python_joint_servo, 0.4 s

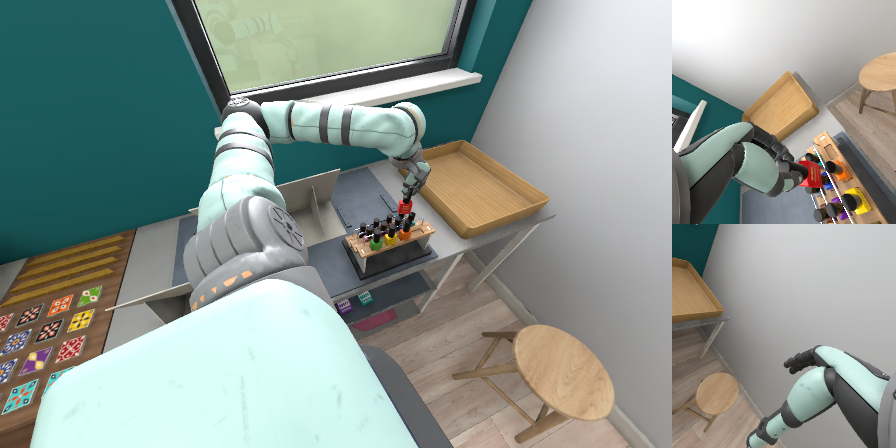R joints 117 73 -76 99 -120 102 -158, 493 -198 559, 0 0 -100, 100 0 0, 81, tips 13 -10 103, 18 89 104, 3 90 105. L joints 32 89 -26 125 91 -86 78, 417 354 283, -12 3 -99, -99 -9 12, 12, tips 14 -26 104, 17 -51 105, 3 -50 106. Torso joints 307. Base. Head 60 48. Camera 63 71 672, 29 58 -76, 86 -50 -5
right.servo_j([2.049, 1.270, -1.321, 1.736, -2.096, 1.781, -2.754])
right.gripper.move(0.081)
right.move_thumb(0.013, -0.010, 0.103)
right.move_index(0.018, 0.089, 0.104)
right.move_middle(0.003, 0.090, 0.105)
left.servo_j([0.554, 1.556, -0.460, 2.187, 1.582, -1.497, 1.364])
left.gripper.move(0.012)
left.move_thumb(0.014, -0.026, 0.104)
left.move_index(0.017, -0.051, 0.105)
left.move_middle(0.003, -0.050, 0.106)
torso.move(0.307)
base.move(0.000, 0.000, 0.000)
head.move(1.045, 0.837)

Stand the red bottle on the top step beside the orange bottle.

right.servo_j([2.053, 1.272, -1.320, 1.743, -2.096, 1.786, -2.751])
left.servo_j([0.765, 1.237, -0.745, 2.060, 1.414, -1.881, 1.978])
left.gripper.move(0.000)
left.move_thumb(0.015, -0.040, 0.100)
left.move_index(0.017, -0.044, 0.102)
left.move_middle(0.004, -0.044, 0.103)
head.move(1.043, 0.836)
